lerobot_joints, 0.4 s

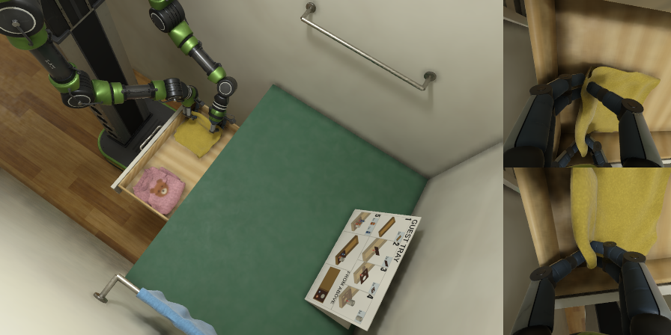R joints -52 -5 76 19 -37 126, 330 75 750, 22 -9 -97, -4 -100 9, 1, tips 0 -8 142, 12 12 145, -12 10 145. L joints -9 4 65 49 -67 76, 460 72 750, 7 -9 -99, -4 -100 9, 1, tips 0 7 142, 12 -11 145, -12 -10 145. Torso joints 755. Base. Camera 839 -500 2170, -10 33 -94, 85 52 9
{"right_j1.pos": -51.5, "right_j2.pos": -5.1, "right_j3.pos": 76.1, "right_j4.pos": 19.3, "right_j5.pos": -37.3, "right_j6.pos": 126.5, "right_grip.pos": 1, "right_thumb_x.pos": 0.0, "right_thumb_y.pos": -7.8, "right_thumb_z.pos": 141.6, "right_index_x.pos": 11.5, "right_index_y.pos": 11.5, "right_index_z.pos": 144.8, "right_middle_x.pos": -11.5, "right_middle_y.pos": 9.8, "right_middle_z.pos": 144.6, "left_j1.pos": -9.1, "left_j2.pos": 4.1, "left_j3.pos": 64.6, "left_j4.pos": 49.1, "left_j5.pos": -66.9, "left_j6.pos": 76.1, "left_grip.pos": 0, "left_thumb_x.pos": 0.0, "left_thumb_y.pos": 7.4, "left_thumb_z.pos": 141.8, "left_index_x.pos": 11.5, "left_index_y.pos": -10.5, "left_index_z.pos": 145.0, "left_middle_x.pos": -11.5, "left_middle_y.pos": -10.2, "left_middle_z.pos": 144.9, "t1.pos": 755.2, "forward.pos": 0.0, "left.pos": 0.0, "turn_left.pos": 0.0}

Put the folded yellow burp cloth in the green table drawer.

{"right_j1.pos": -51.1, "right_j2.pos": -5.5, "right_j3.pos": 76.8, "right_j4.pos": 20.9, "right_j5.pos": -37.3, "right_j6.pos": 125.3, "right_grip.pos": 10, "right_thumb_x.pos": 0.0, "right_thumb_y.pos": -19.0, "right_thumb_z.pos": 145.7, "right_index_x.pos": 11.5, "right_index_y.pos": 17.6, "right_index_z.pos": 146.9, "right_middle_x.pos": -11.5, "right_middle_y.pos": 17.9, "right_middle_z.pos": 146.6, "left_j1.pos": -9.5, "left_j2.pos": 3.8, "left_j3.pos": 65.7, "left_j4.pos": 47.8, "left_j5.pos": -67.3, "left_j6.pos": 77.7, "left_grip.pos": 9, "left_thumb_x.pos": 0.0, "left_thumb_y.pos": 18.4, "left_thumb_z.pos": 144.9, "left_index_x.pos": 11.5, "left_index_y.pos": -17.5, "left_index_z.pos": 146.0, "left_middle_x.pos": -11.5, "left_middle_y.pos": -17.3, "left_middle_z.pos": 145.9, "t1.pos": 755.2, "forward.pos": -0.2, "left.pos": 0.0, "turn_left.pos": 0.0}
